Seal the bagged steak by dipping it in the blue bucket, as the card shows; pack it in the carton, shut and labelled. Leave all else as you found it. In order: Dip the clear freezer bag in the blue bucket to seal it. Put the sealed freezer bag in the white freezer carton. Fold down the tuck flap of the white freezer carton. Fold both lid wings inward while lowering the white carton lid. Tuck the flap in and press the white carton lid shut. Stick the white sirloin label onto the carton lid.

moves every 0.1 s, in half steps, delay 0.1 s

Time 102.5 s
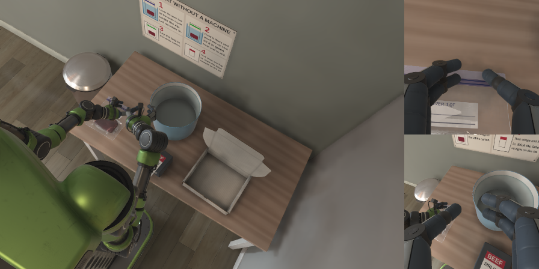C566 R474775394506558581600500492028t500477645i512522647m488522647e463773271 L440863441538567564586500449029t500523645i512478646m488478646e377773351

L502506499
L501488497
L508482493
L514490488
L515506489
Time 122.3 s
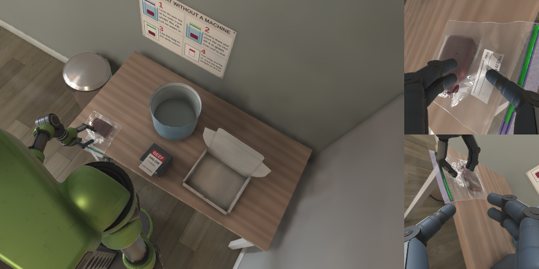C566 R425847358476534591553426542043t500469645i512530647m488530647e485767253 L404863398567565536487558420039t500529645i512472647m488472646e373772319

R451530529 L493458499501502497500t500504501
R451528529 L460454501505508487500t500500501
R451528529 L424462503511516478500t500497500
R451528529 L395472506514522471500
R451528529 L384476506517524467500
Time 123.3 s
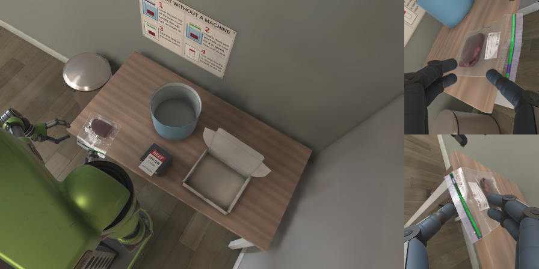C566 R404860371475535590552426543043t500469645i512530647m488530647e472774278 L376851399590536526490573433040t500529646i512472646m488472646e373774338

R485508506
hold
hold
hold
R501508508t500496500i500504500m500504500
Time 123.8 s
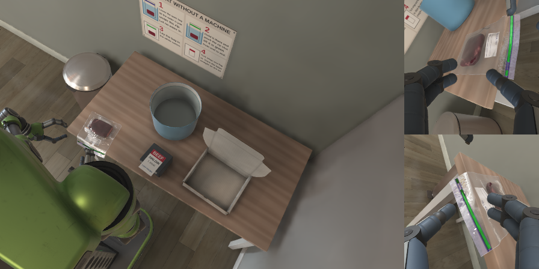C566 R400862373475535590552426543043t500469645i512530647m488530647e468774282 L374850399591535524489574433040t500529646i512472646m488472646e371774339

R504516516t500487500i500513500m500513500
R506522521t500486500i500514500m500514500
R509522522
R507522523
R509522522
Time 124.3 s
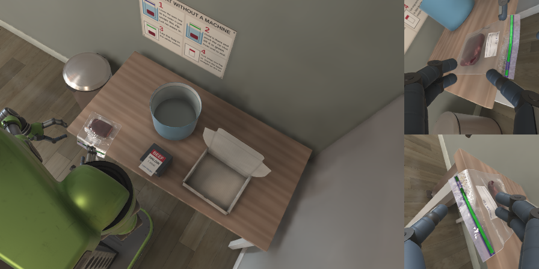C566 R401866377475535590552426543068t500456645i512542647m488542647e464774286 L374850399590535524489574433040t500529646i512472646m488472646e371774339

R506522521
R508522520
R507522523
R509520522
R513516527
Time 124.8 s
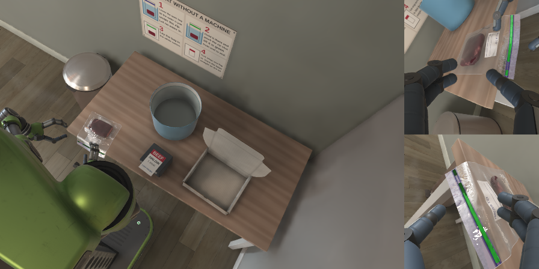C566 R402870382475535590552426543072t500455645i512544647m488544647e459773293 L374850399590535524489574433040t500529646i512472646m488472646e371774339

R517508530
R514496529
R512486519
R506474510
R502468499
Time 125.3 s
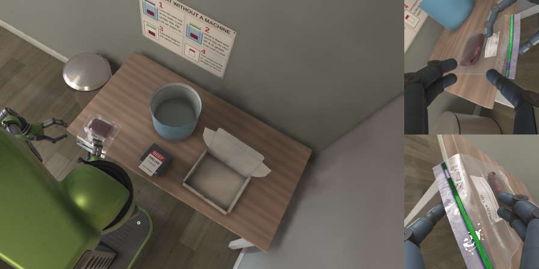C566 R405872388475535590552426543072t500455645i512544647m488544647e457772299 L374850399590535524489574433040t500529646i512472646m488472646e371774339

R500466496
R498468494t500505500i500496500m500496500
R498478494i500495500m500495500
R498490494t500505500
R496498495t500505500i500495500m500495500
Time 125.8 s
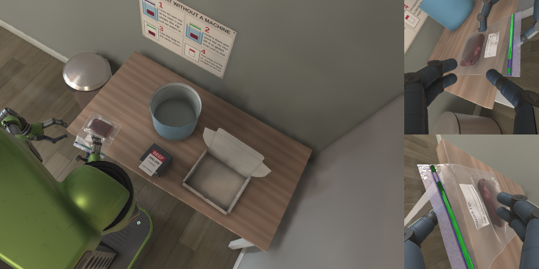C566 R405865388475535590552426543066t500458645i512541647m488541647e461773292 L374850399590535524489574433040t500529646i512472647m488472646e371774339

R496500495t500505500i500495500m500495500
R496500495t500505500i500495500m500495500
R496500495t500505500i500495500m500495500
R496500495t500505500i500495500m500495500
R496500495t500505500i500495500m500495500
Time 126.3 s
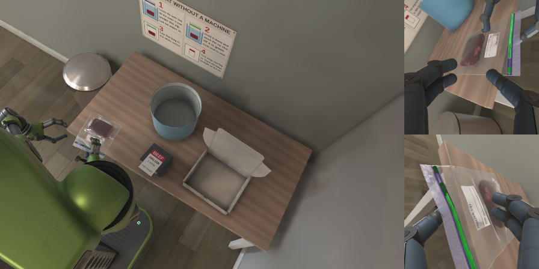C566 R404865387475535590552426543053t500465645i512535647m488535647e461773292 L374850399590535524489574433040t500529646i512472646m488472646e371774339

R498500494t500505500i500495500m500495500
R498502494t500505500i500494500m500494500
R498502494t500505500i500494500m500494500
R496500495t500505500i500494500m500494500
R496500495t500505500i500494500m500494500
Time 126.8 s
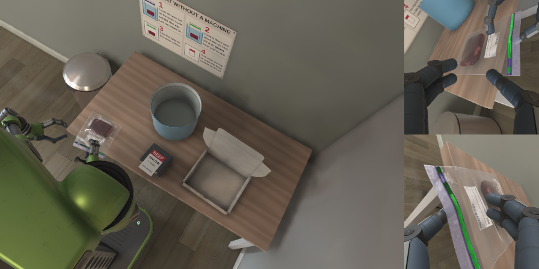C566 R403866386475535590552426543038t500472645i512527647m488527647e461773292 L374850399590535524489574433040t500529646i512472646m488472646e371774339

R496500495t500505500i500494500m500494500
R496500495t500505500i500494500m500494500
R496500495t500505500i500494500m500494500
R498502494t500505500i500494500m500494500
R498502494t500505500i500494500m500494500
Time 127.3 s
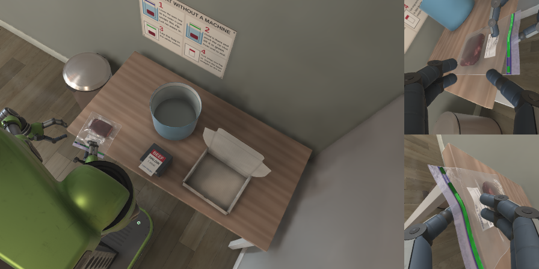C566 R402866386475535590552426543023t500479645i512519647m488519647e460773292 L374850399590535524489574433040t500529646i512472646m488472646e371774339

R498502494t500505500i500494499m500494499
R496500495t500505500i500494499m500494499
R496500495t500505500i500494500m500494500
R496500495t500505500
R498502494t500505500i500496500m500496500
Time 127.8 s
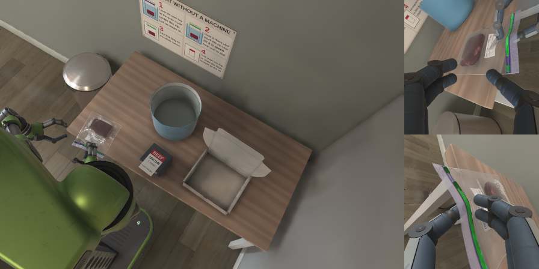C566 R401867385475535590552426543007t500486645i512511646m488511646e460773293 L374850399590535524489574433040t500529646i512472646m488472646e371774339

R498502494t500505500i500495500m500495500
R498500494t500505500i500495500m500494500
R496500495t500505500i500495500
Rt500506499i500494499m500493499
R498500496t500507499i500494499
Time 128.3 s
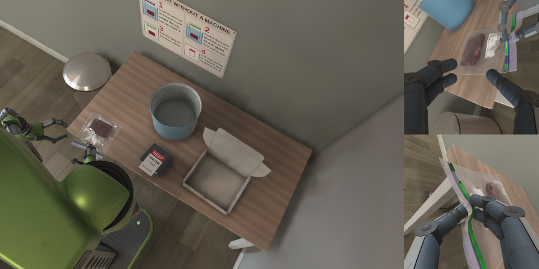C566 R400867385475535590552426543000t500491646i512506647m488506648e460773293 L374850399590535524489574433040t500529646i512472646m488472646e371774339

Rt500510495i500492496m500491496
Rt500518491i500485493m500484493
Rt500524486i500480489m500479489
hold
hold
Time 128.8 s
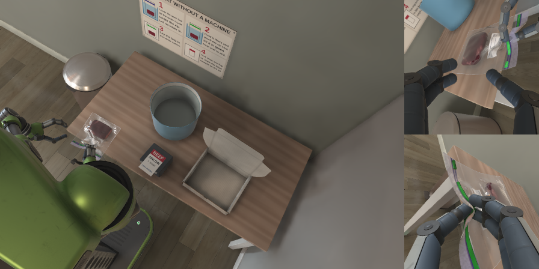C566 R400867384475535590552426543000t500493646i512505648m488504648e459773293 L374850399590535524489574433040t500529646i512472647m488472646e371774339

hold
hold
hold
R506470510497500503500 L501460519507500495500
R513440521493500505500 L500422541514500492500
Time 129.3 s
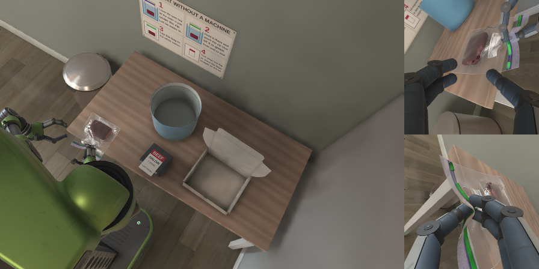C566 R400867384475535590552426543000t500493646i512505648m488504648e459773293 L374850399590535524489574433040t500529646i512472646m488472646e371774339

R521418530492500506500 L500394558518500491500
R524412533491502504500 L502388562520500490500
R523410536492502506500 L505390560519500488500
R522408538492500506500 L511394558517500489500
R523406540492500506500 L525406557511500491500
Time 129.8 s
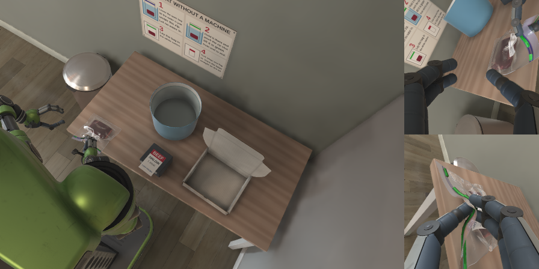C566 R404852390474540588555431547000t500493646i512505647m488503648e466774285 L374830411592526528494581442040t500529646i512472646m488472646e372774339

R524404542492500506500 L543420554507500495500
R526402543492500506500 L566436546502500499500
R526400543492500506500 L582448542496500502500
R525396540493500505500 L594456539493500503500
R520392533495500504500 L598460538491500504500
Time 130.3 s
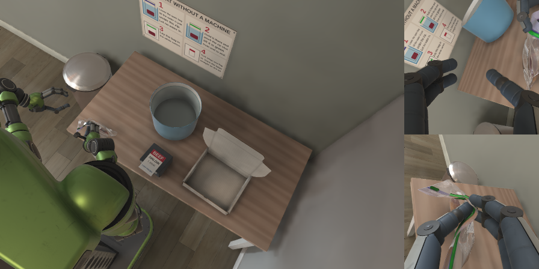C566 R409831400472545585557437552000t500493646i512505647m488503648e466774284 L385814423593523529496584446040t500529646i512472646m488472646e371774340

R517388525 L599460535491500504500
R517386521 L598460533492500506500
R529394518 L597462532492500506500
R544406519500502500500 L597462532492500506500
R565424521 L597462532489500505500
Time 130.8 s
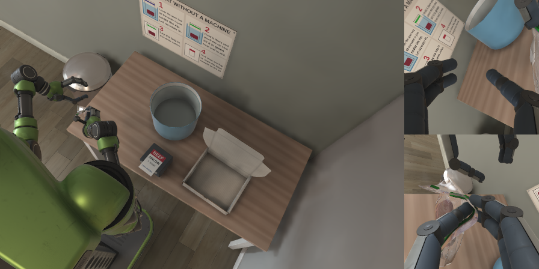C566 R414808406471547584558440554000t500493646i512505647m488503648e466774287 L406805431592529527493579440040t500529646i512472646m488472646e371774342

R583440522 L596460530489500505500
R599452524 L596460528489500505500
R608456525 L595462526492500506500
R611460524 L592462525492500506500
R611460524 L592462525492500506500
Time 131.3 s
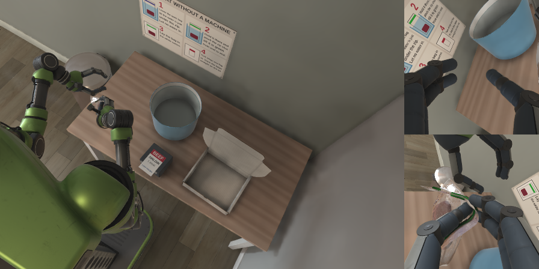C566 R432794412471547583559440554000t500493646i512505647m488503648e466774290 L427797438591535524489574433040t500529646i512472646m488472646e373773351

R611462524 L592460523489500505500
R612462525 L592460523489500505500
R612460525 L591460521492500506500
R612460525 L591462521492500506500
R611460524 L590462519492500506500
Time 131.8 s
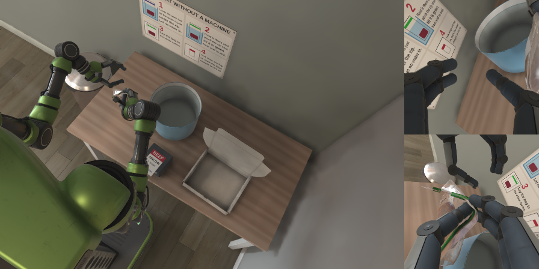C566 R456786418471547584559440554000t500493646i512505647m488503648e469773298 L448789444589540521486568428040t500529646i512472646m488472646e378771363

R611460524 L588460520489500505500
R611460524 L587460518489500505500
R612460525 L583462518492500506500
R612460525 L558474511493500505500
R609460524
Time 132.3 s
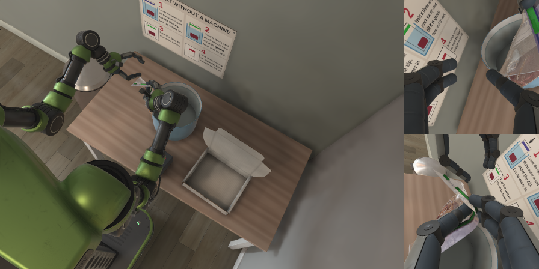C566 R481778424471547584559440554000t500493646i512505647m488503648e478769310 L467781449587546518483562423040t500529646i512472646m488472646e388765375

R609460524
R602462523
R571472514
R535484505
hold
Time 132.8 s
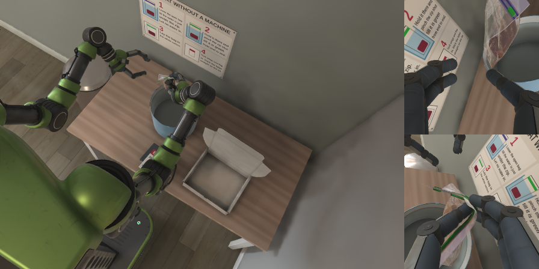C566 R504770429471547584559440554000t500493646i512505647m488503648e489763321 L471780449586547517483560422040t500529646i512472646m488472646e390764377

R499496498
hold
hold
hold
hold
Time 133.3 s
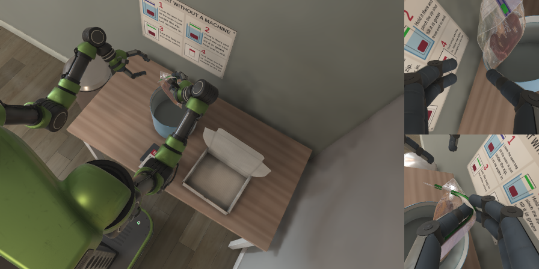C566 R505770429472547584559440554000t500493646i512505647m488503648e490762322 L471780449587547517483560422040t500529646i512472646m488472646e390764377

hold
hold
hold
hold
hold
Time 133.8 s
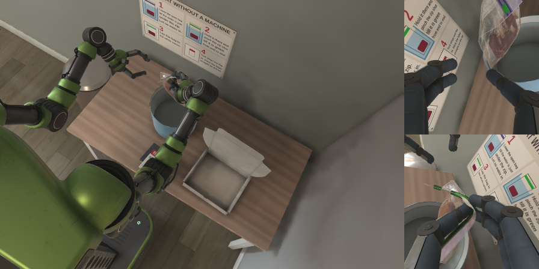C566 R505770429472547584559440554000t500493646i512505647m488503648e490762322 L471780449587547517483560422040t500529646i512472646m488472646e390764377

hold
hold
B498493503
B496483507
B495477510
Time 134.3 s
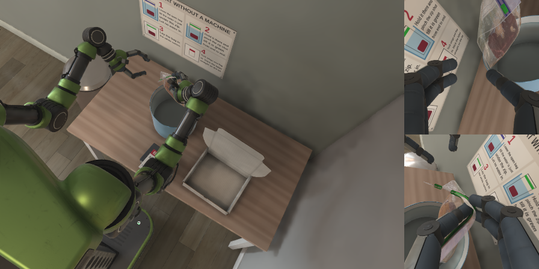C566 R505770429472547584559440554000t500493646i512505647m488503648e490762321 L471780449587547517483560422040t500529646i512472646m488472646e390764377

B496481508
hold
hold
hold
hold
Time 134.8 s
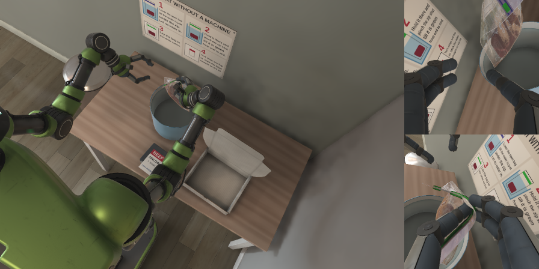C566 R510770424470546583558440555000t500493646i512505647m488503648e495762318 L475780443586548519484560422040t500529646i512472646m488472646e394764371

hold
L505496491502502499500
hold
L505496491
hold
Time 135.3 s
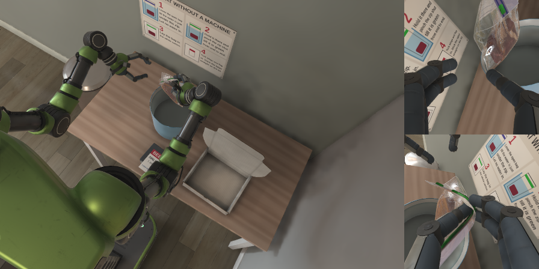C566 R507770426470547583558440555000t500493646i512505647m488503648e495762318 L473780445586547519484560422040t500529646i512472646m488472646e394764371

hold
hold
hold
hold
hold
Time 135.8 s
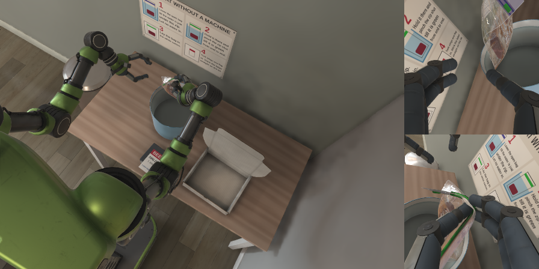C566 R508770426470547583558440555000t500493646i512505647m488503648e495762318 L473780445586547519484560422040t500529646i512472646m488472646e394764371

hold
hold
hold
hold
hold
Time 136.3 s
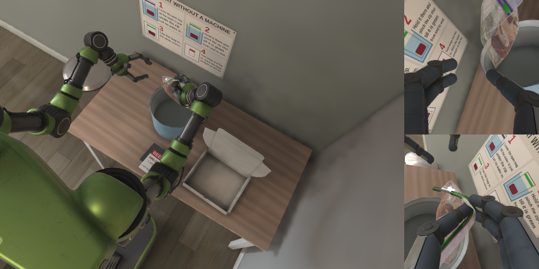C566 R508770426470547583558440555000t500493646i512505647m488503648e495762318 L473780445586547519484561422040t500529646i512472646m488472646e394764371

R499524498494500502500 L506506493498498505500
R498550496488500507500 L513514488496498510500
R498572496482500509500 L518522486495496515500
R499576498481500512500 L518522486495496515500
R499576498480502510500 L519524488493496516500
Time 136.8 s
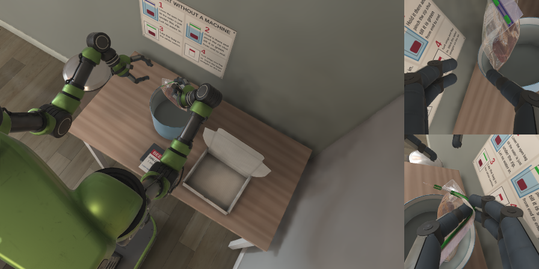C566 R508777426468551580559445559000t500493646i512505647m488503648e495762318 L475782444584551519482558421040t500529646i512472646m488472646e395763371

R499574498482502509500 L518524486493496516500
R498570496482500509500 L518526486493496516500
R499568498485500511500 L518526486495496515500
R499564498487500512500 L521526487495498515500
R501562497489500511500 L523530486493498516500
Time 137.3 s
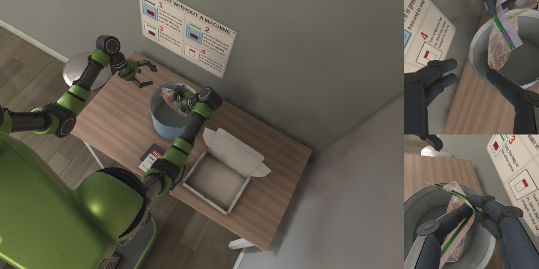C566 R508794426464558573564458565000t500494646i512505647m488503648e497760321 L479788442577561519478552417040t500529646i512472646m488472646e399762372

R501558497489500511500 L523530486493498514500
R501556497490500513500 L522534485493498514500
R499558498490500513500 L523534486492498512500
R499556498492500512500 L523536486493498514500
R499556498492500512500 L523538486493498514500
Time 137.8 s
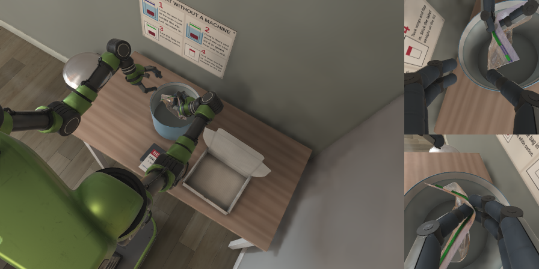C566 R508807426458560568567470568000t500494646i512505647m488503647e500757325 L484796439569570516474545415040t500529646i512472646m488472646e403760373

R500552500491500510500 L524538484495500513500
R499536498494500507500 L524538486494500511500
L523536486494498511500
L514524488495498509500
R498498496
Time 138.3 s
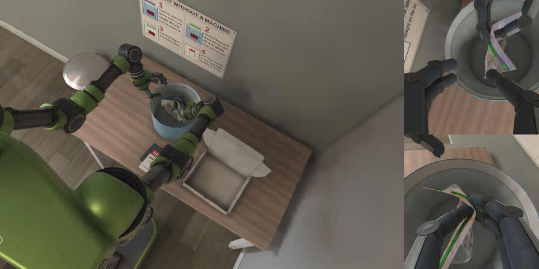C566 R508817426454560565569478569000t500494646i512505647m488503647e504752331 L489805436562577513471538412040t500529646i512472646m488472646e408758375

hold
hold
hold
hold
hold
hold
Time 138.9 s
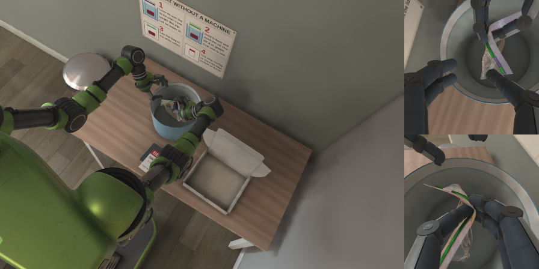C566 R508817426454560565569478569000t500494646i512505647m488503647e504752331 L490806436560579512471536412040t500529646i512472646m488472646e409757375

hold
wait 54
R497504497 L500508489500486500500
R498510496 L502518480501472502500
R498516496 L503524471499460503500
R498516496 L504524468501456502500
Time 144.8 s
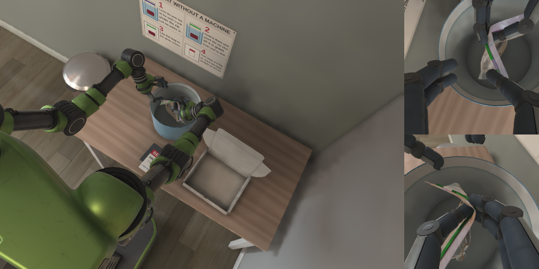C566 R508819426454560565569478569000t500494646i512505647m488503647e504752331 L491808434558579518479536409040t500529646i512472646m488472646e408759373

R498516496 L504524468501456502500
R499516498 L504524468502456504500
L505524470500456504500
L505526470499456503500
L505526470501458502500
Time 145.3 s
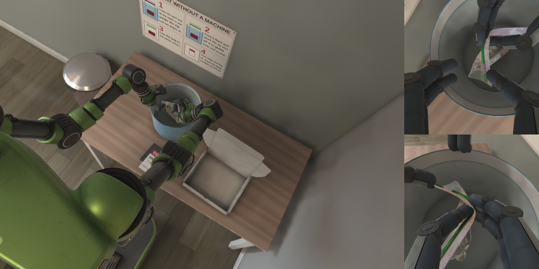C566 R508822426454560565569478569000t500494646i512505647m488503647e505749334 L492814428546581536510536407040t500529646i512472646m488472646e404765362

R497498497 L505526474501460502500
L506526482501470502500
L507526495501480502500t500495499i500504500m500504500
L509528505t500487499i500512500m500512500
L510526513t500487500
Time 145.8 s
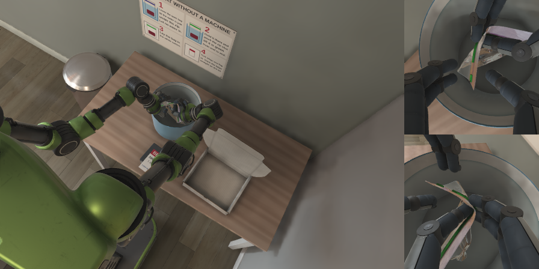C566 R508823426454560565569478569000t500494646i512505647m488503647e505749334 L493820425535581546531537412036t500527646i512474647m488474646e403767356

L508518510t500488500i500512500m500512500
Lt500497499i500503499m500503499
Lt500487495i500511497m500510497
L497498497t500498500i500502500m500501500
Lt500488495i500509497m500509497
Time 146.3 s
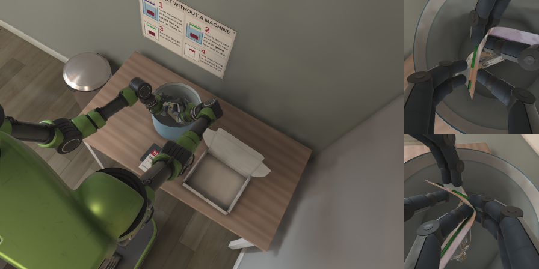C566 R508823426454560565569478569000t500494646i512505647m488503647e505749334 L495823426535581547531537412006t500511643i512488645m488488645e405766358

Lt500504503i500499502m500499502
Lt500496499i500504499m500504499
Lt500492497i500507498m500507498
Lt500504502i500498501m500499501
Lm500497502
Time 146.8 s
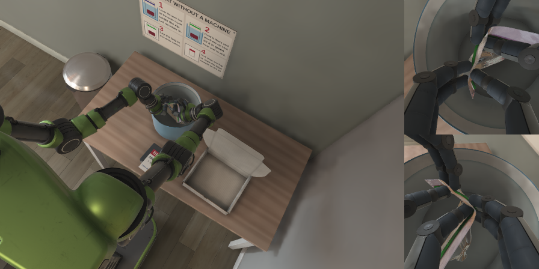C566 R508823426454560565569478569000t500494646i512505647m488503647e505749334 L494823426535581547531537412000t500507643i512492645m488492645e405766358

Lt500508503i500495502m500496502
Lt500504501i500498501
Lt500501500m500499500
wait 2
Lt500499500
R497496497
hold
R497496497
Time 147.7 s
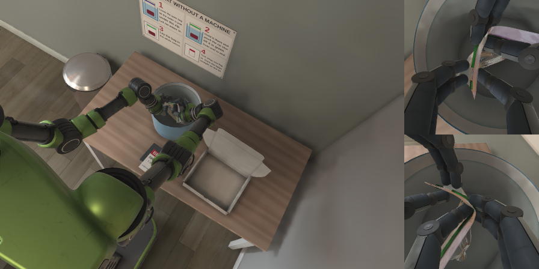C566 R508822426454560565569478569000t500494646i512505647m488503647e505749334 L494823426535581547531537412007t500513646i512488647m488488647e405766358

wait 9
Lt500495500i500505500m500504500
Li500506500m500505500
Lt500494500
Lt500494500i500506500m500505500
Lt500494500i500506500m500505500
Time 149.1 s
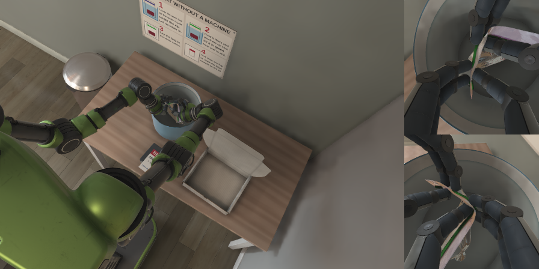C566 R508822426454560565569478569000t500494646i512505647m488503647e505749333 L494823426535581547531537412000t500508646i512493647m488492647e405766358

Lt500493499i500507499m500506500
Lt500497498m500507499
Lt500491496i500508496m500507497
Lt500482491i500515493m500513493
Lt500475486i500520490m500518490
